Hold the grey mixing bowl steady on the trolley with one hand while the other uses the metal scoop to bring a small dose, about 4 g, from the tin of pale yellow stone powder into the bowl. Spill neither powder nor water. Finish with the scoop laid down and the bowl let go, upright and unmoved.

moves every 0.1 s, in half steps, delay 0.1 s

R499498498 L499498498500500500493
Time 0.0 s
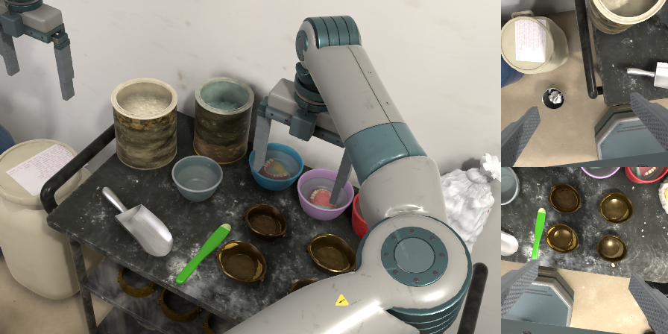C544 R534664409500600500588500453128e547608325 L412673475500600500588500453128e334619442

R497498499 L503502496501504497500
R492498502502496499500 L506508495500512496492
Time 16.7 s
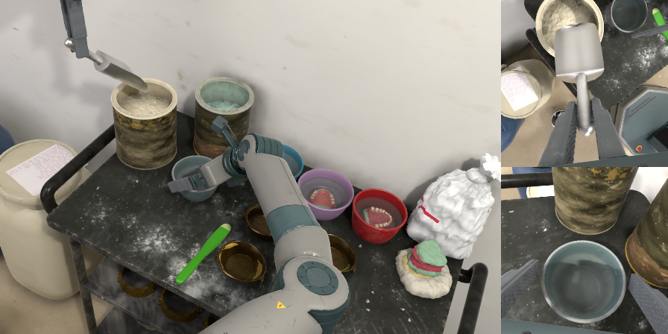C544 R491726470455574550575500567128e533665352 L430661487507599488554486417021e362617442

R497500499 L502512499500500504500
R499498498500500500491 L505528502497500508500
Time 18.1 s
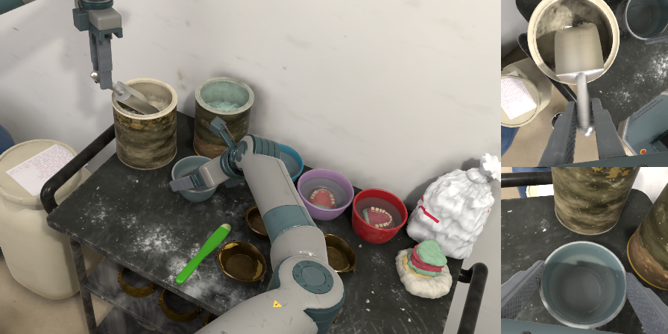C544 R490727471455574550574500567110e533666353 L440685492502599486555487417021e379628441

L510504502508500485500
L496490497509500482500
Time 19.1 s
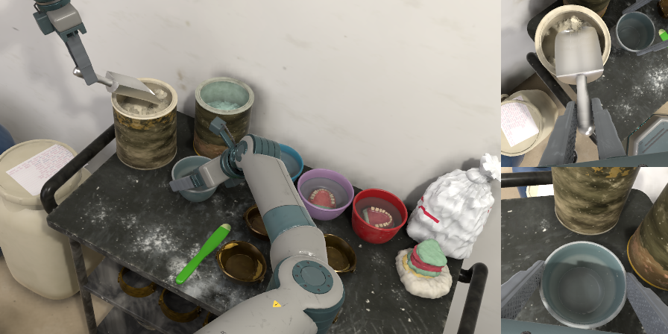C544 R490727471455574550574500567110e533666353 L431677487530595502551485415021e335629444

L472480485
hold
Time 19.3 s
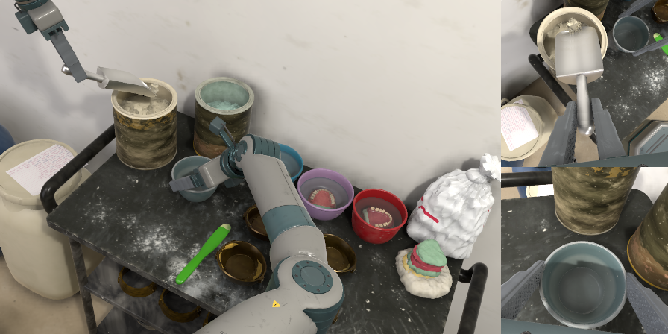C544 R490727471455574550574500567110e532666353 L428675486534594504550485415021e331629443

L496494495
hold
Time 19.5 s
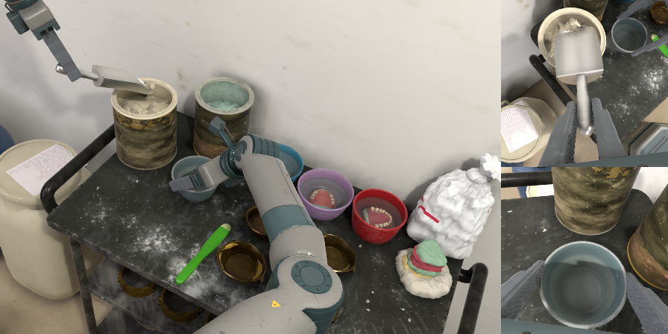C544 R490727471455574550574500567110e532666353 L426674485536593504550484415021e328630443

hold
hold
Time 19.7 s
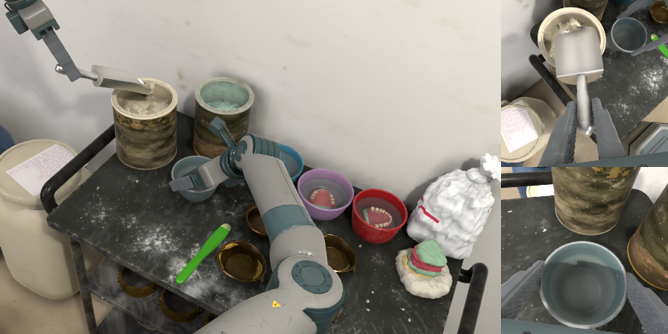C544 R490727471455574550574500567110e532666353 L426674485536593504550484415021e328630443

hold
hold
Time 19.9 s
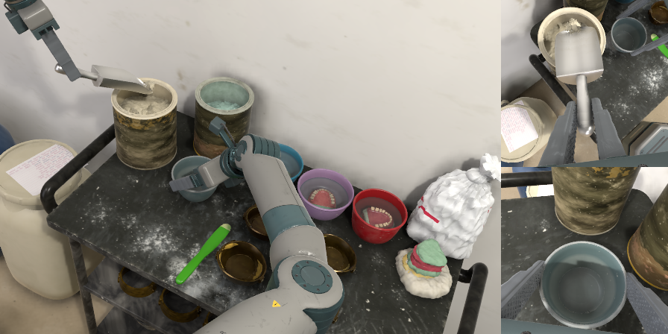C544 R490727471455574550574500567110e532666353 L426674485536593504550484415021e328630443

hold
hold
L514494487506504499500
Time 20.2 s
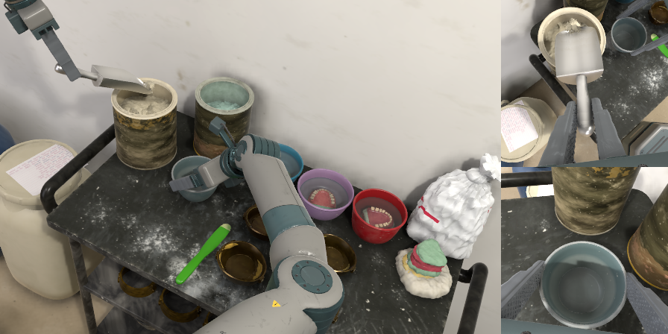C544 R490727471455574550574500567110e532666353 L426674485536593504550484415021e328630443

L527494473510508502500
L550492453514514502500
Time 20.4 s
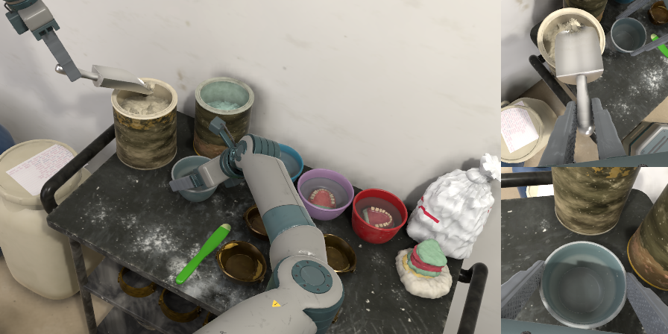C544 R490727471455574550574500567110e532666353 L427673485536593505549486414021e328630443

L568492438512516503500
L577498429511518504500e557490508
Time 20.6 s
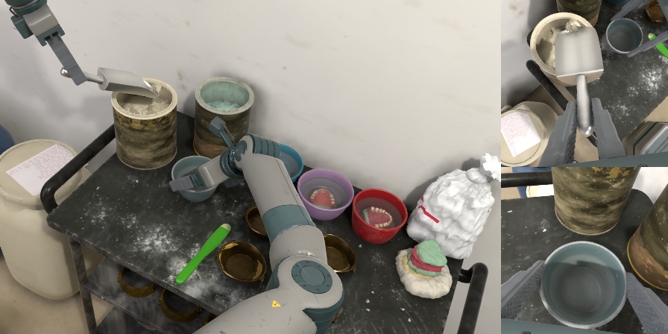C544 R490727471455574550574500567110e532666353 L431673481536593507546490412021e330629443

L580506427505518506500e568488507
L577524429499516507500
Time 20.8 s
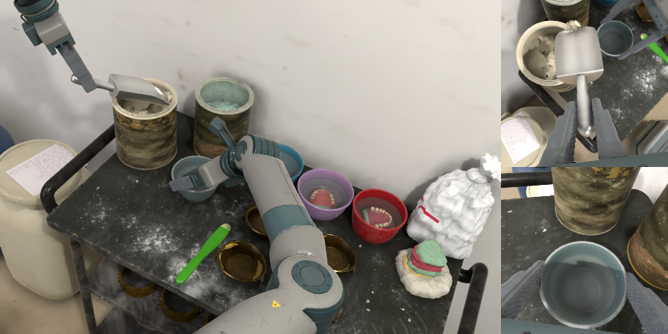C544 R490727471455574550574500567110e532666353 L437673475535593508541493409021e334628444

L569542431495512507500
L560562435490508507500
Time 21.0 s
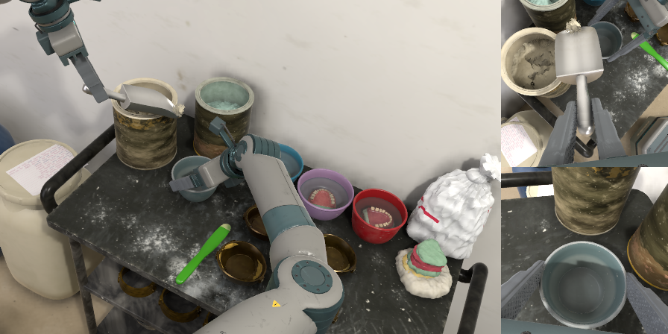C544 R490727471455574550574500567110e532666353 L444675470533594506537493407021e339627444

L551574440486504507500
L545574447481502507500
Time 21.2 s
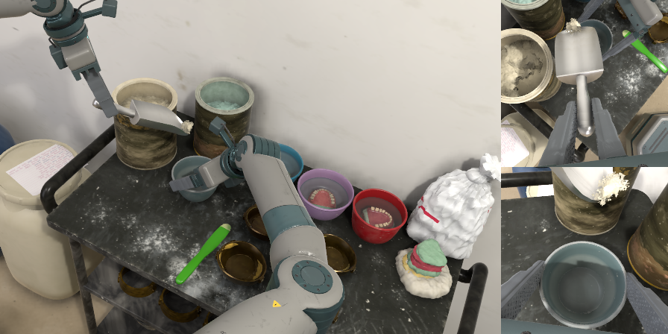C544 R490727471455574550574500567110e532666353 L449681465530595503536492407021e345629445

L540566454478498504500
L528546466471492501500
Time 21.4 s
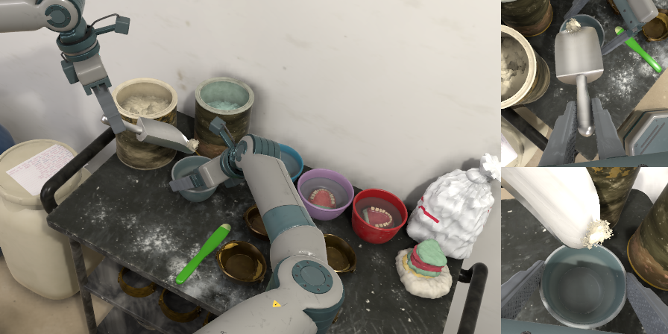C544 R490727471455574550574500567110e532666353 L452687460528596497536487407021e349632445

L516528479465484497500
L509510487460478495500e519530502
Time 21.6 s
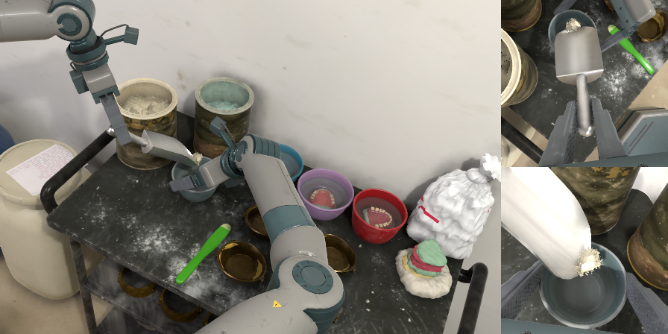C544 R490727471455574550574500567110e532666353 L455691458528595490538480410021e353635446

L505504493458476496500e516528501
L506500495458476496500e511528499
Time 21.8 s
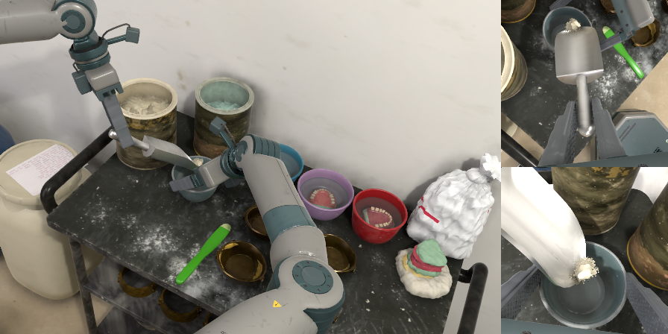C544 R490727471455574550574500567110e532666353 L456692457530593481543469415021e354638446

L506500495458476496500
L507500496458474496500
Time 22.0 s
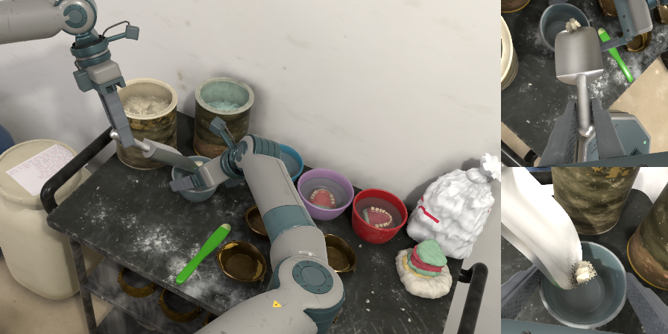C544 R490727471455574550574500567110e532666353 L456693457533589470549456425021e355641446

L508500498458474496500
L508500498458474496500
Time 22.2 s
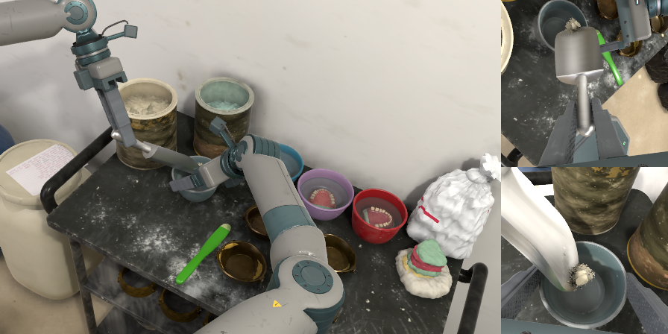C544 R490727471455574550574500567110e532666353 L457693457536586463553449432021e355643446

L511498499458474496500
L511498499459472498500
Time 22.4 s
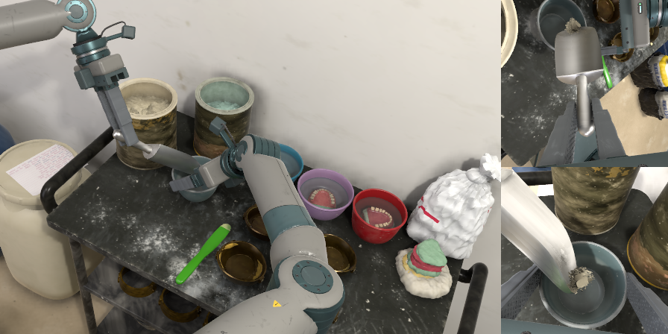C544 R490727471455574550574500567110e532666353 L458693457541579454558439446021e356647446

L511496499461472497500
L511494499461472497500
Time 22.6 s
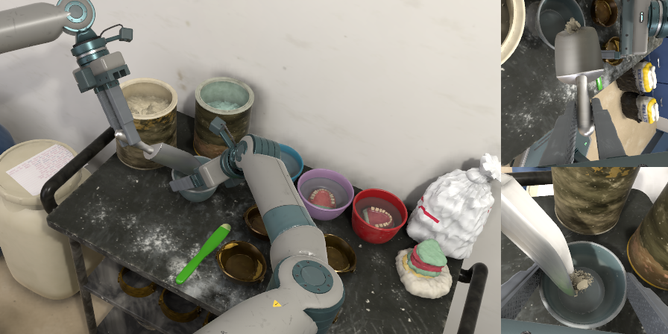C544 R490727471455574550574500567110e532666353 L459693457544575450561435455021e357649445

L512492501461470497500
L512490501460470500500
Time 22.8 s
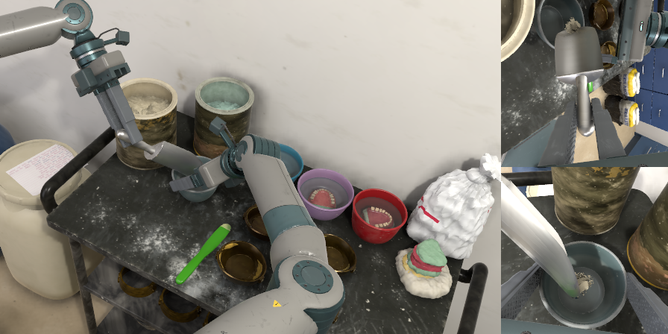C544 R490727471455574550574500567110e532666353 L460693457549569446564430468021e356651445

L512490501460470500500
L512488501462470499500e495528498
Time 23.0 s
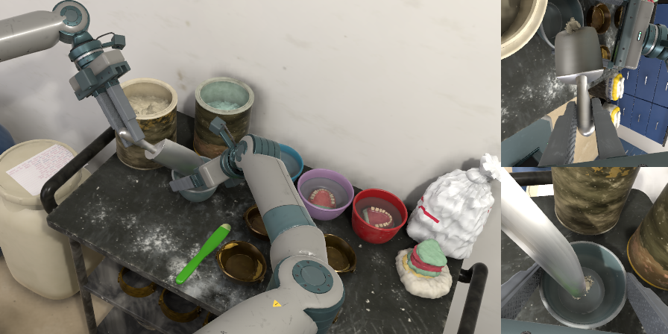C544 R490727471455574550574500567110e532666353 L461692457555561442566426485021e356656445

L511486504462468499500e488526499
L511486504462468499500
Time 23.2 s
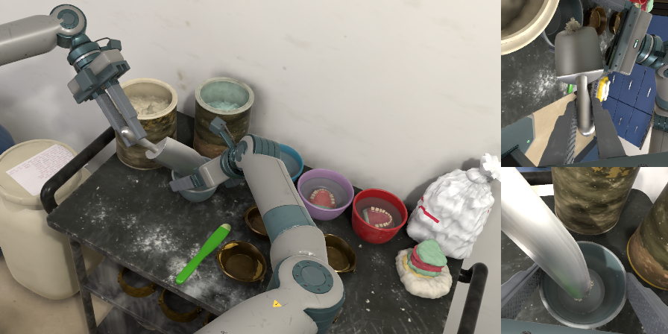C544 R490727471455574550574500567110e533666353 L462691458560554441567425499021e354657445

L512486505463466498500
L511488504463466498500
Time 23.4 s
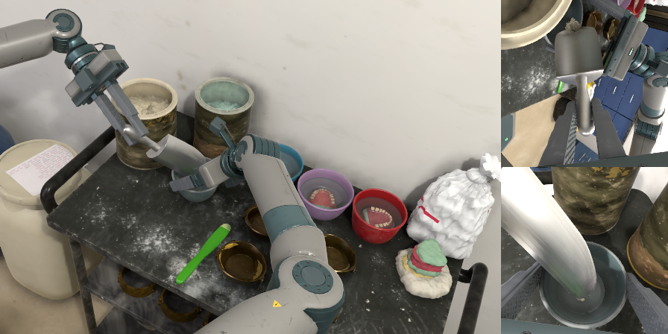C544 R490727471455574550574500567110e533666353 L463690458564549441566426510021e353658445

L511486504462466496500
L508488503463466493500
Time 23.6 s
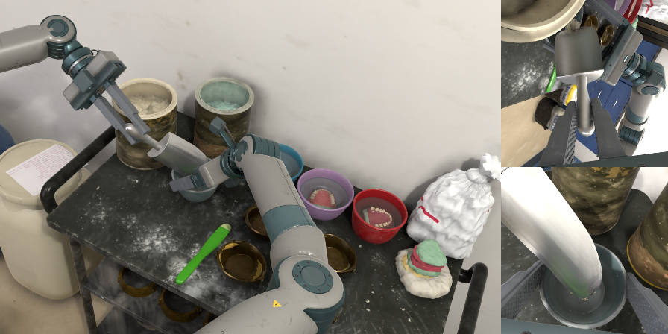C544 R490727471455574550574500567110e533666353 L464690459570543443564427524021e350661444

L505492502465466493500e458558487
L502494504464466491500e454562483
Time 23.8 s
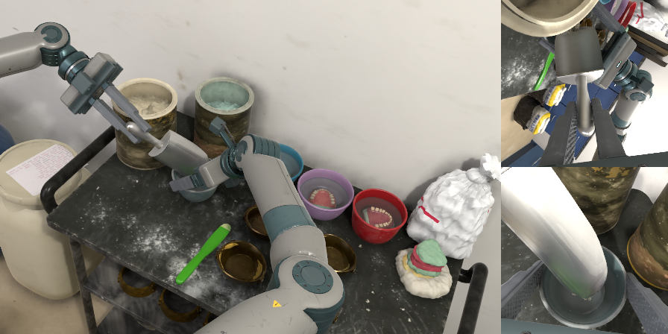C544 R490727471455574550574500567110e532666353 L465689459578534447559430541021e344666443

L502494504466466490500e454568478
L500494504466466490500e454570474
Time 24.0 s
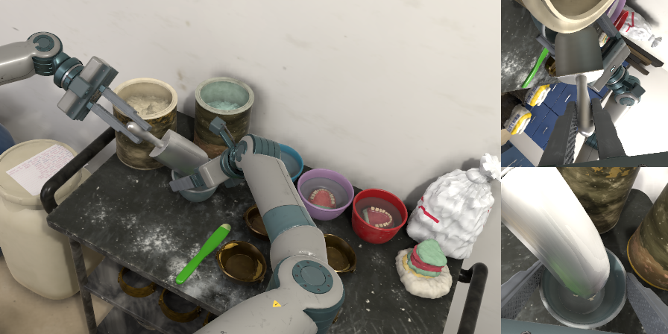C544 R490727471455574550574500567110e532666353 L465689459582529450554433550021e342669442

L501494502466466490500
L499496503465466488500
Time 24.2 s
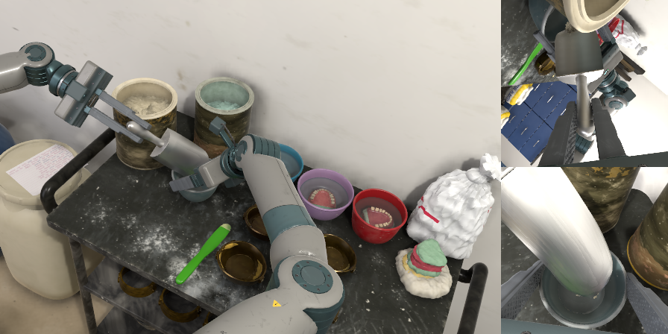C544 R490727471455574550574500567110e532666353 L465688460588521458545438564021e335677439

L499496503465466488500e458566469
L497496504471470490500
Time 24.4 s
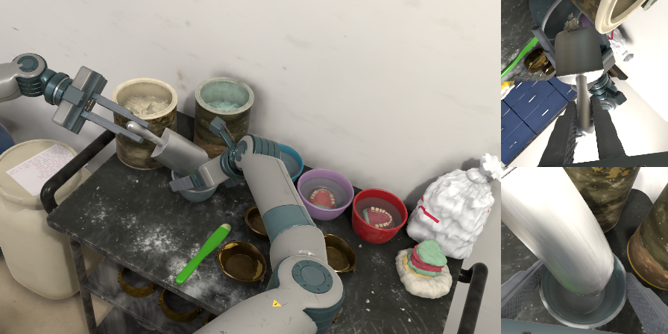C544 R490727471455574550574500567110e532666353 L465688460592516463538442572021e333679438

L498496501479476493500
L498496501487486495500
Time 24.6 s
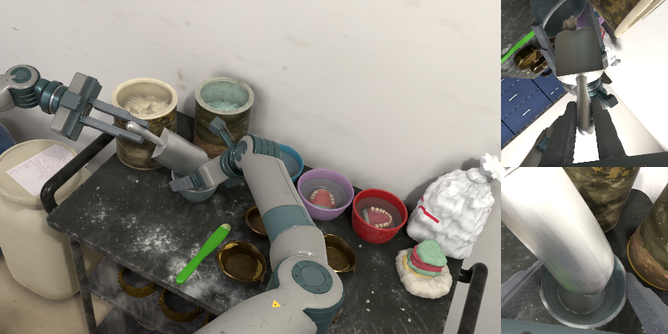C544 R490727471455574550574500567110e532666353 L465688461595510470530447579021e329684436

hold
hold
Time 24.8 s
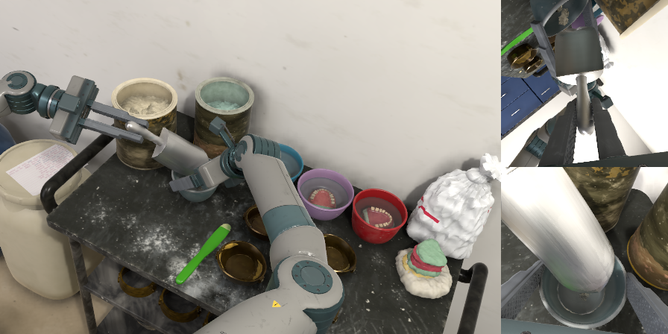C544 R490727471455574550574500567110e532666353 L465688461596508474526450583021e327686434

L501496497
hold
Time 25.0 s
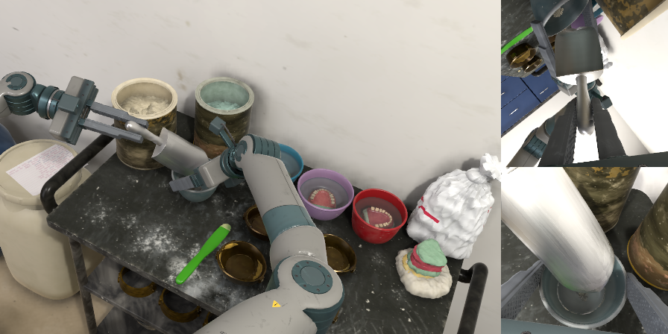C544 R490727471455574550574500567110e532666353 L465688461596508474526451583021e327686434

hold
hold
